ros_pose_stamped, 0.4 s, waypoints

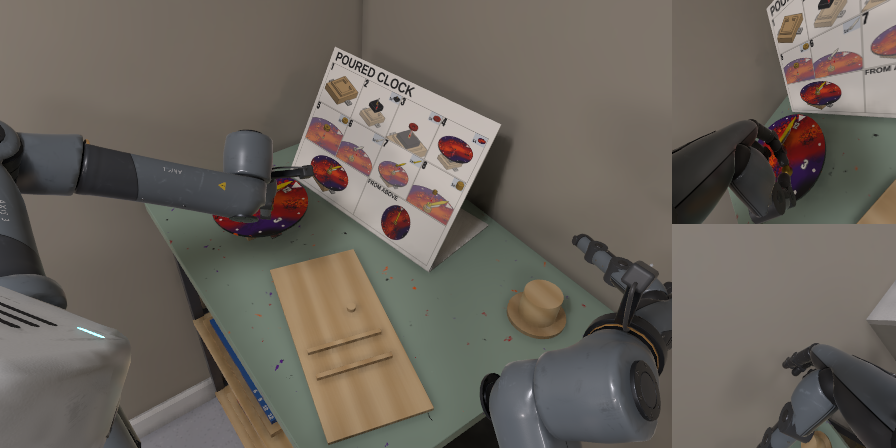R 636 -27 353, 67 73 -16, 70 -68 -21, 96, tips 17 -13 122, 29 106 123, 6 107 125, -18 107 121. L 517 552 99, -1 0 -100, -51 -86 1, 1, tips 18 -33 107, 25 -56 109, 6 -44 67, -13 -42 60. Camera 129 -144 783, 46 57 -68, 77 -63 -1
right_pose: {position: {x: 0.6357, y: -0.0273, z: 0.3533}, orientation: {x: -0.726, y: -0.232, z: -0.561, w: 0.322}}
right_gripper: {position: 0.0960}
right_thumb: {thumb_x: 0.0168, thumb_y: -0.0126, thumb_z: 0.1220}
right_index: {index_x: 0.0291, index_y: 0.1060, index_z: 0.1235}
right_middle: {middle_x: 0.0056, middle_y: 0.1069, middle_z: 0.1246}
right_ring: {ring_x: -0.0180, ring_y: 0.1068, ring_z: 0.1211}
left_pose: {position: {x: 0.5169, y: 0.5519, z: 0.0988}, orientation: {x: 0.965, y: -0.263, z: -0.007, w: 0.003}}
left_gripper: {position: 0.0010}
left_thumb: {thumb_x: 0.0179, thumb_y: -0.0327, thumb_z: 0.1075}
left_index: {index_x: 0.0248, index_y: -0.0563, index_z: 0.1091}
left_middle: {middle_x: 0.0056, middle_y: -0.0440, middle_z: 0.0670}
left_ring: {ring_x: -0.0134, ring_y: -0.0417, ring_z: 0.0598}

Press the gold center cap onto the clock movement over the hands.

right_pose: {position: {x: 0.6359, y: -0.0272, z: 0.3531}, orientation: {x: -0.726, y: -0.232, z: -0.561, w: 0.322}}
left_pose: {position: {x: 0.5388, y: 0.6220, z: 0.0876}, orientation: {x: 0.965, y: -0.263, z: -0.005, w: 0.001}}
left_gripper: {position: 0.0000}
left_thumb: {thumb_x: 0.0188, thumb_y: -0.0367, thumb_z: 0.1054}
left_index: {index_x: 0.0248, index_y: -0.0524, index_z: 0.1072}
left_middle: {middle_x: 0.0056, middle_y: -0.0450, middle_z: 0.0657}
left_ring: {ring_x: -0.0133, ring_y: -0.0422, ring_z: 0.0589}
